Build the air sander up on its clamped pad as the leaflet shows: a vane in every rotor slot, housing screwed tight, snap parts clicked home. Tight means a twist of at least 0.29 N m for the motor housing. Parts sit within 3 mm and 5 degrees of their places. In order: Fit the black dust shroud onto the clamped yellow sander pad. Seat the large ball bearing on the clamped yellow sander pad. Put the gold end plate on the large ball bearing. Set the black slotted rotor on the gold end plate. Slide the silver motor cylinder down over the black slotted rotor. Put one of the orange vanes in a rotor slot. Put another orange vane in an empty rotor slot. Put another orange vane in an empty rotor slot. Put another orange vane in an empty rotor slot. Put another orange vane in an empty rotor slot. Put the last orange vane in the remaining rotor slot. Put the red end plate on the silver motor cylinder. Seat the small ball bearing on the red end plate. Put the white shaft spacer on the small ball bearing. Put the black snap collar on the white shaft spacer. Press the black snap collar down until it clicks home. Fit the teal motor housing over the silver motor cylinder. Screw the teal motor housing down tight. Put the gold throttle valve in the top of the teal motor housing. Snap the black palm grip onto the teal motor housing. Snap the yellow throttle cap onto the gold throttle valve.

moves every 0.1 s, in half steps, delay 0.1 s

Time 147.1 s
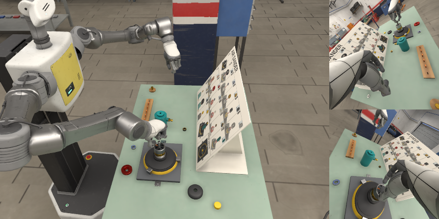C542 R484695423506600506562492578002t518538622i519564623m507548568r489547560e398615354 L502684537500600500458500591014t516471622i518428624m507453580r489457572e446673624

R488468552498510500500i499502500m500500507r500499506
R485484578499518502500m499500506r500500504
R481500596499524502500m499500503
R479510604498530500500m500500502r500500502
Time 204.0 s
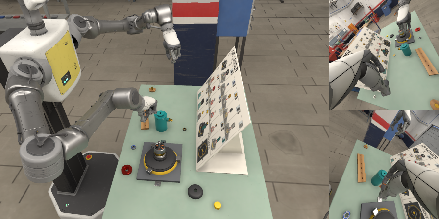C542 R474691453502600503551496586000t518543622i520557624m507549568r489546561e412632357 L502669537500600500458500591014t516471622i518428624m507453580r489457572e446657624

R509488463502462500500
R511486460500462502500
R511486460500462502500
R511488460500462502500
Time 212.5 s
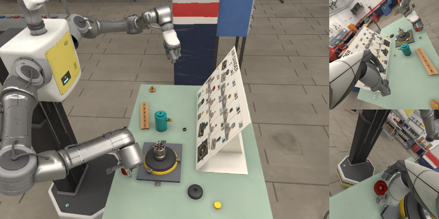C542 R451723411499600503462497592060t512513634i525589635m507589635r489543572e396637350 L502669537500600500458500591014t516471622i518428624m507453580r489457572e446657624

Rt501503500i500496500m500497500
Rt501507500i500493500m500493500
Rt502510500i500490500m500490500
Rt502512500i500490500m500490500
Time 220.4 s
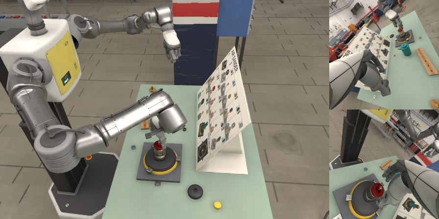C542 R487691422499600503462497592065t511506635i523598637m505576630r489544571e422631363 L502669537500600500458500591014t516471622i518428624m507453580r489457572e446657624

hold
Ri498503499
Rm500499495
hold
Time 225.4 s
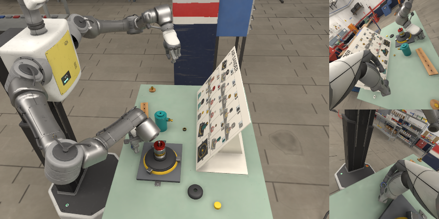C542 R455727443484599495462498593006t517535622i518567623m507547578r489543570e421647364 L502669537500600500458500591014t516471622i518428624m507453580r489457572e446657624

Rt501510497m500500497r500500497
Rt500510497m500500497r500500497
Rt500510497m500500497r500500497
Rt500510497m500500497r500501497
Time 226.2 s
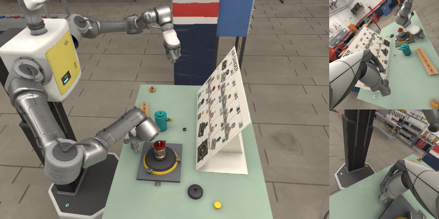C542 R455726443484599495462499593005t517536622i519566623m507547570r489545562e421647364 L502669537500600500458500591014t516471622i518428624m507453580r489457572e446657624

R500470498t500508497i501493497m500501498
R503456497t500505498i500496499m500501499r499502499
R514442490500502500500t500504498i500497499
R528430481498506500500t500504498m500500501r500500501
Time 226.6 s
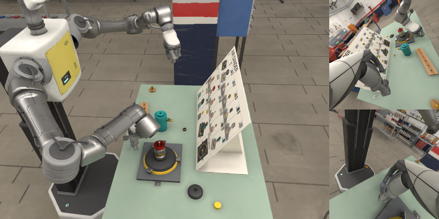C542 R456720442484599495462499593005t517536622i519566623m507548568r489546560e420644363 L502669537500600500458500591014t516471622i518428624m507453580r489457572e446657624

R542424471500510500500t500505498i501496498
R554420462500512500500t500506498i501495498
R563424457500512500500t500507498i501494498e509460502
R567428454500512500500t500508497i501493497m500500499r500501499e514464507
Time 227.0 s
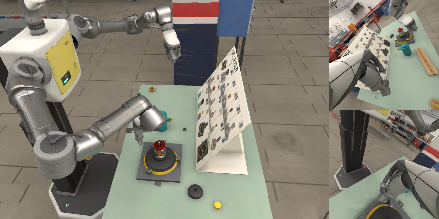C542 R465704436484599496468499595006t517536622i519566623m507548568r489546561e419635361 L502669537500600500458500591014t516471622i518428624m507453580r489457572e446657624

R567436454500512500500t500507498i501494498e517472510
R562446458499510502500t500508497i501493497
R553462466498506500500t500510497i501492497
R543480473500504500500t500510496i501491496
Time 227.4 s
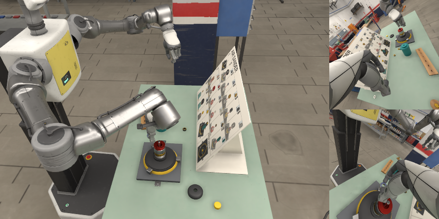C542 R478691428483599498476498597005t517536622i519566623m507548568r489547560e422628363 L502669537500600500458500591014t516471622i518428624m507453580r489457572e446657624

R530494480t500508497i501493497
R516510488t500509497i501492497
R505514495498500499500t500506497i501495498
R500508498t500504498i501497499
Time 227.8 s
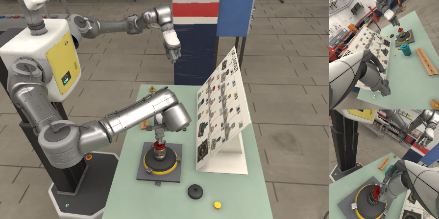C542 R487689422483598498478498598005t517536622i518566623m507548568r489547560e425629365 L502669537500600500458500591014t516471622i518428624m507453580r489457572e446657624

Rt500504498m500500501r500499501
Rt499504499
Rt500504499i500497499
R498498500498500499500t500504499m500500501r500500501
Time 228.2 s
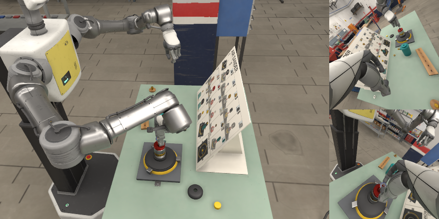C542 R487690421483598498478499598005t517536622i519566623m507548568r489546561e425630365 L502669537500600500458500591014t516471622i518428624m507453580r489457572e446657624

R499498502494500500500t500505498i500496499
R499498502489500499500t500505498
R499500504487500499500t500505498
R499500502487502499500t500505499
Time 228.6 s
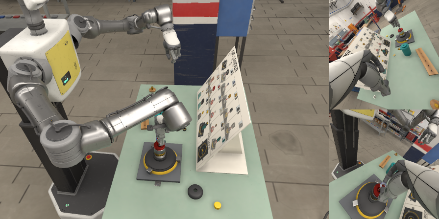C542 R487690422483598493478503598005t517536622i518566623m507548569r489546562e426629365 L502669537500600500458500591014t516471622i518428624m507453580r489457572e446657624

R499500502487500499500t500505499
R499500502489500499500t500505498
R499504502492500500500t500505498
R498510500494500500500t500505498
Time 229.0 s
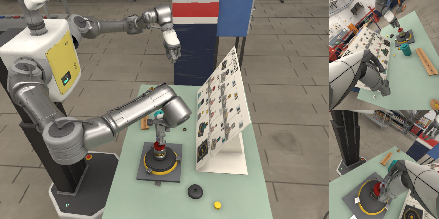C542 R487690422484597484479512597005t517536622i518566623m507548569r489546562e428627367 L502669537500600500458500591014t516471622i518428624m507453580r489457572e446657624

R498516499t500505498e508502506
R498518499t500505498
R498516500t500505498
R498518500t499505498
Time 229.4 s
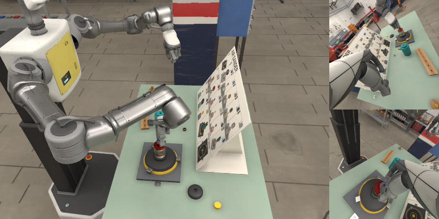C542 R488694422484597482479515597005t517536622i518566623m507548569r489546562e428628367 L502669537500600500458500591014t516471622i518428624m507453580r489457572e446657624

R498518500t499505498
R498514500t499505498
Rt499505498
Rt499505498
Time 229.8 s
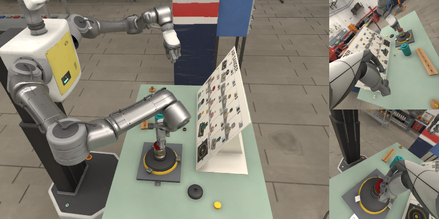C542 R487697422484597482479515597005t517536622i518566623m507548569r489546562e429630368 L502669537500600500458500591014t516471622i518428624m507453580r489457572e446657624

Rt499505498
Rt499505498
Rt499503499i500498499 L503502505500498500500
R498500499t500501500i500499500 L514510515500494500500
Rt500499500i500501500 L527522526499488502500
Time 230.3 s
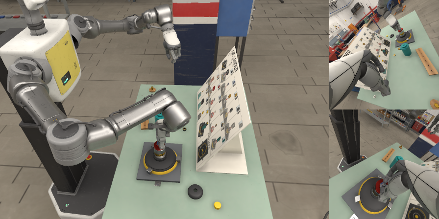C542 R487697422484597482479515597005t517536622i518566623m507548569r489546562e429630368 L502669537500600500457500591014t516471622i518428624m507453580r489457572e446657624

L541534539499482502500
R498498500t500498500i500501500 L551542547497474503500
Rt500498500i500502500 L557544547497468503500
R498490500t499495500i499505500 L558544543497466503500
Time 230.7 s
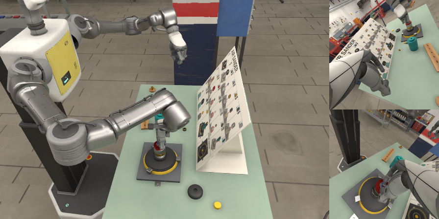C542 R488697422484597482479515597007t517535622i518567623m507548569r489546562e429630368 L511676545498600498446500584014t516471622i518428624m507453580r489457572e443660626

R498474499t499494500i499507500m500499505r500498504 L557542537497464503500
R501456498t499495500m500499508r500499506 L555542531497464503500
R509440494502502500500m500499508r500499506 L554540528496464501500
R523432486503508497500t500498500m499500505r500499505 L557540521496464501500
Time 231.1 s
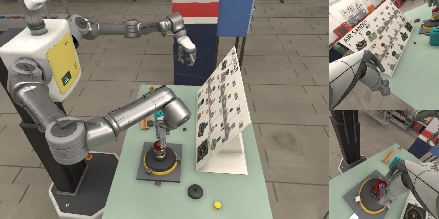C542 R488694422484597482479515597014t516530622i518573623m507548572r489545564e428628367 L522685552495600495428500570014t516471622i518428624m507453580r489457572e442664624

R545430474507516494500m499500503e508470508 L559540514496464501500
R562434466510522489500t500501500m500500502r500499503 L563540505496464499500
R569442462511528487500t500504500i500497500m500500501r500500501 L565540496496464499500
R572448459511530485500t500501500i500500501m500500501 L568544491496464499500
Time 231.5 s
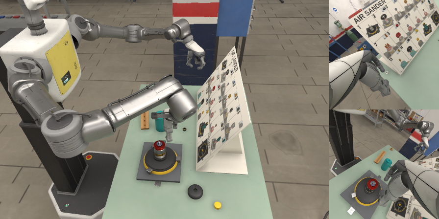C542 R495680418486598487487512599017t516527622i517575623m506547579r489544570e429622368 L535694556494599490413500549014t516471622i518428624m507453580r489457572e445670618

R574452457511530485500t500501500i500499500 L569548487496464499500
R572458459509526485500t500499500i500499500 L566552485495468497500
R565466465505522486500i500499500e527490524 L554556486497474497500
R551474475501516489500 L537550491497482497500
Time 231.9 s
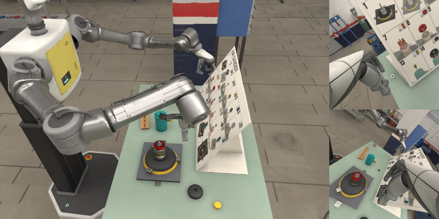C542 R514668408495600498512502599015t516529622i517574623m507547580r489544571e431620370 L552706554497599484402500522014t516471622i518428624m507453580r489457572e451676606

R535480483500508494500 L519538495500490498500
R518488491501504496500 L506524499
R505494497
hold
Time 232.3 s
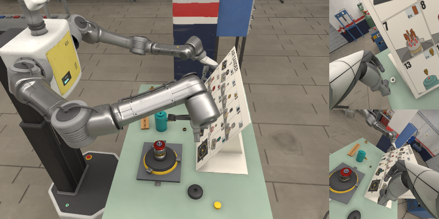C542 R523664404500600500520500598015t516529622i517573624m507547580r489544571e435618373 L558715552498598483401501513014t516471622i518428624m507453580r489457572e453679600

hold
L498498500
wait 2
L499498502
hold
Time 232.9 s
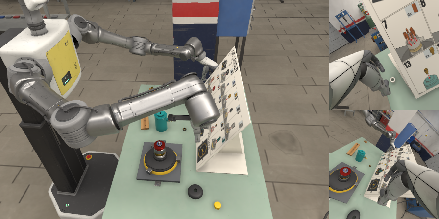C542 R523664404500600500520500598015t516529622i517573624m507547580r489544571e435618373 L558715552499599483401501513014t516471622i518428624m507453580r489457572e453679600

hold
hold
L496514493
L494532485500500498500
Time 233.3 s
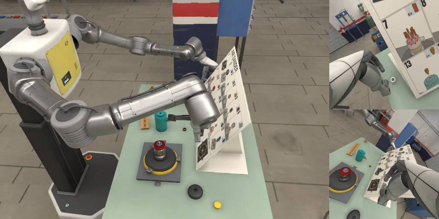C542 R523664404500600500520500598015t516529622i517573624m507547580r489544571e435618373 L558715552499599483401501513014t516471622i518428624m507453580r489457572e453679600

L494540483
L494538485
L496530491
L497522495
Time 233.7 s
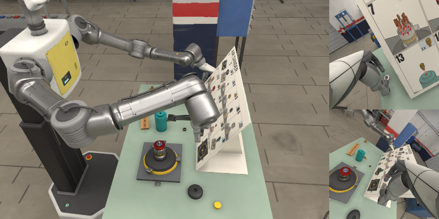C542 R523664404500600500520500598015t516529622i517573624m507547580r489544571e435618373 L557724549499598483401502513014t516471622i518428624m507453580r489457572e451683597

L498514499
L498510500
hold
hold
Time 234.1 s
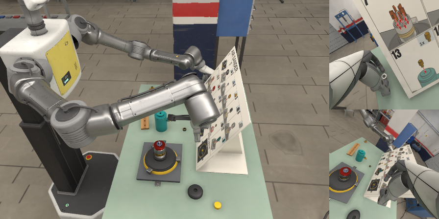C542 R523664404500600500520500598015t516529622i517573624m507547580r489544571e435618373 L557727548500598483401502513014t516471622i518428624m507453580r489457572e451685596

Li499500500
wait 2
L498500500
L498496500t500499500i500501500
Lt501496500i501505500
hold
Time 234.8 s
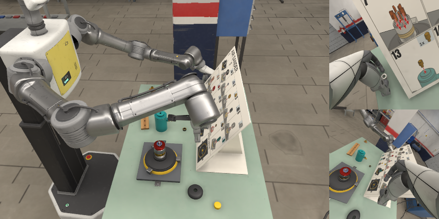C542 R523664404500600500520500598015t516529622i517573624m507547580r489544571e435619374 L557727548499598483401502513013t516470622i518428624m507453580r489457572e451685596

R496496501 Lt501496500i501505500
Lt500496500i500505500
Lt501496500i500505500
Lt500496500i500505500
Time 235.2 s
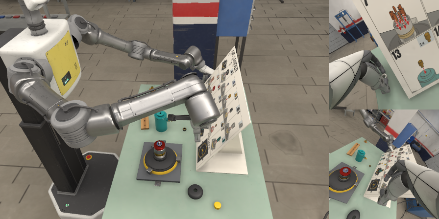C542 R523664404500600500520500598015t516529622i517573624m507547580r489544571e435618373 L557726548500598483401502513005t517466622i519434624m507453580r489457572e451685596

Lt500498499i500503498r500500499
Lt500494498i501506496m500500497r500500497
Lt501490497i502510495
Lt501490497m500500496r500500497
Lt501490497m500500497r500500497
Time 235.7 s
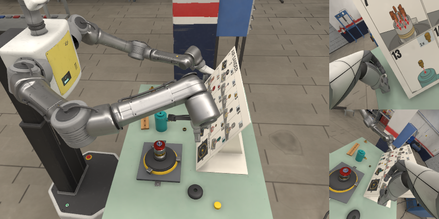C542 R523664404500600500520500598015t516529622i517573624m507547580r489544571e435618373 L557726548500598483401502513003t517464622i519436623m507453578r489456569e451685596

Lt501490497i502510496m500500497r500500497
Lt501490497m500500497r500500497
Lt500490497m500500497r500499497
L496498501t501490497m500500497r500499497
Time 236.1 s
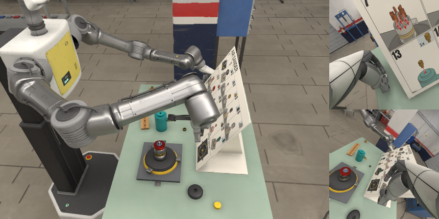C542 R523664404500600500520500598015t516529622i517573624m507547580r489544571e435618373 L557726548500598483401502513003t517464622i519437623m507453574r489456566e451685596

L496494501t501490497m500500497r500499497
L499488502t501490496m500500497r500499497
L498480500t501490496m500499497
L498474500
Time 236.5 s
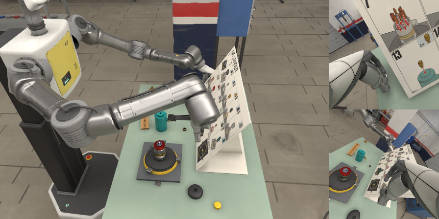C542 R523664404500600500520500598015t516529622i517573624m507547580r489544571e435618373 L557725549499598483401502513002t517464622i520437624m507453570r489455562e451684596

L498462500t501490496m500499499r500499499
L498448500
L498430499
L498412499
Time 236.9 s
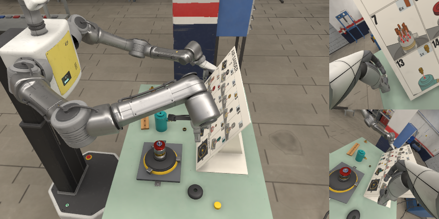C542 R523664404500600500520500598015t516529622i517573624m507547580r489544571e435618373 L557718549500598483401502513003t517464622i520437624m507452568r489454560e452682598

L498398500
L498392500
L498388500
L496386499
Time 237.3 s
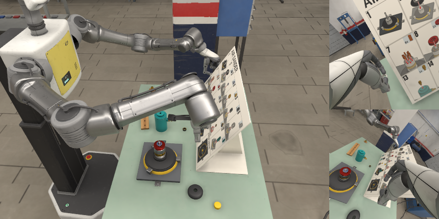C542 R523664404500600500520500598015t516529622i517573624m507547580r489544571e435618373 L557697549500598483401502513003t517464622i520437624m507452568r489454560e456674600

L495386497
L494390491
L487396481
L480408468e527450485
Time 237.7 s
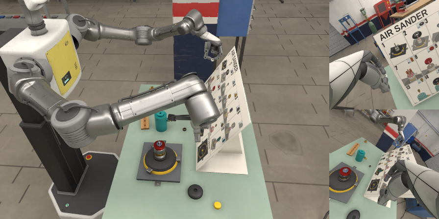C542 R523664404500600500520500598015t516529622i517573624m507547580r489544571e435618373 L557673548500598482401502513003t517464622i520437624m507452568r489454560e462663600

L472424455
L467442444
L460464430500504500500
L452480417500508500500
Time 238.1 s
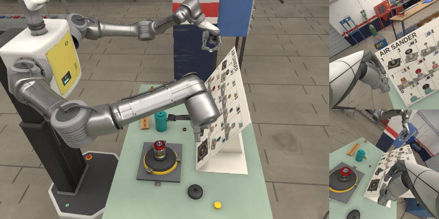C542 R523664404500600500520500598015t516529622i517573624m507547580r489544571e435618373 L552657538500598483401502513003t517464622i520437624m507452568r489454560e466655597

L448496410499512502500
L448510408499518502500
L447520404500522500500
L446522406500524500500
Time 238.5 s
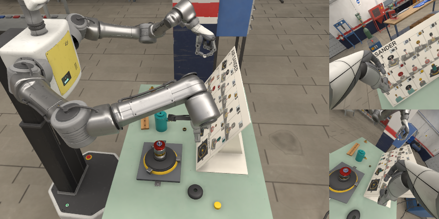C542 R523664404500600500520500598015t516529622i517573624m507547580r489544571e435618373 L542655522498598482402502520003t517464622i520437624m507452568r489454560e469657590

L446524406500526500500
L448524408498528500500
L447524406499530502500
L446524408499530502500
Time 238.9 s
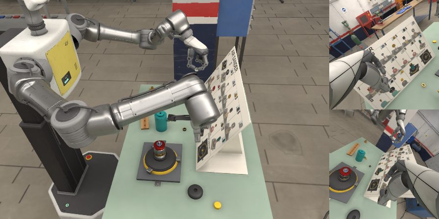C542 R523664404500600500520500598015t516529622i517573624m507547580r489544571e435618373 L530661499495599484408502540003t517464622i520437624m507452568r489454560e470661581

L446524408500530500500
L448524408500530500500
L448524408498532500500
L446524408498532500500
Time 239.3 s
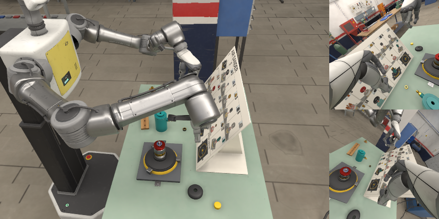C542 R523664403500600500520500598015t516529622i517573624m507547580r489544571e435618373 L518667478491599486420501560003t517464622i520437624m507452568r489454560e471664569

L448524408498530500500
L448522410498528500500
L446524408498528500500
L446524408500528498500
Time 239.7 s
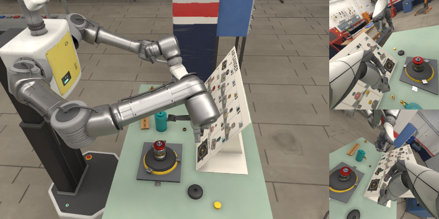C542 R523664403500600500520500598015t516529622i517573624m507547580r489544571e435618373 L507673458487598488436501576003t517464622i520437624m507452568r489454560e471666557

L448526408500526498500
L448528410498524500500e498486443
L450532416498520500500e500478452
L456534424498516499500e494488450
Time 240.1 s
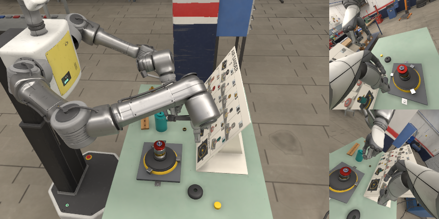C542 R523664403500600500520500598015t516529622i517573624m507547580r489544571e435618373 L496679437485599492452500588003t517464622i520437624m507452568r489454560e470665543

L464534441498512499500
L473532457498508500500
L483530473498504500500
L491524488
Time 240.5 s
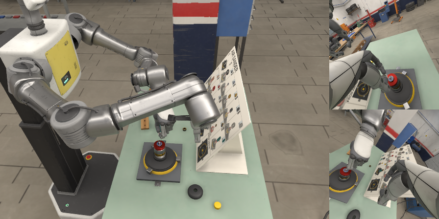C542 R523664403500600500520500598015t516529622i517573624m507547580r489544571e435618373 L488687423485599493461501592003t517464622i520437624m507452568r489454560e468664533

L496512499
hold
hold
hold
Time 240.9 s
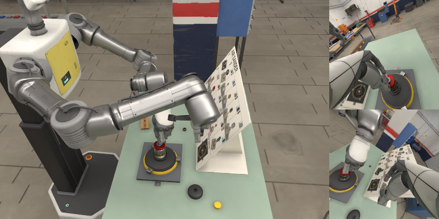C542 R523664403500600500520500598015t516529622i517573624m507547580r489544571e435618373 L487690421484599492462501592003t517464622i520437624m507452568r489454560e467666532

hold
hold
hold
L497498505
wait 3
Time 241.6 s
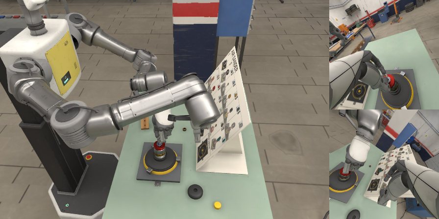C542 R523664403500600500520500598015t516529622i517573624m507547580r489544571e435618373 L487690422485598492462501592003t517464622i520437624m507452568r489454560e467666532

L499498502497500503500
L499498504494500508500
L501498504492500510500
L501498504492500510500
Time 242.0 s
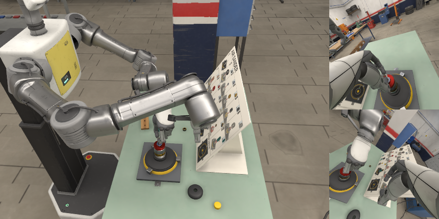C542 R523664403500600500520500598015t516529622i517573624m507547580r489544571e435618373 L487690422482598490461502592003t517464622i520437624m507452568r489454560e467667533

L499500504492500510500
L499502504494500510500
L499504504496500507500
L499508502497500503500
